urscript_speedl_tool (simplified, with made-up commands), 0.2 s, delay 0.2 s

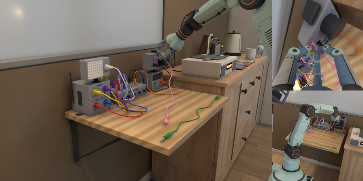R 127 156 1175, -57 71 40, 57 70 -42, 8, tips 0 -18 147, 8 3 143, -9 3 143. Base. Camera 348, 0 28 96, 100 0 0

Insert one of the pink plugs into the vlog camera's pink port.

speedl(in_tool([0.000, -0.019, 0.010, 0.00, 0.00, 0.00]), a=5)
rq_move(254)
set_thumb([0.000, 0.000, 0.000])
set_index([0.000, 0.000, 0.000])
set_middle([0.000, 0.000, 0.000])
set_base([0.000, 0.000, 0.00])
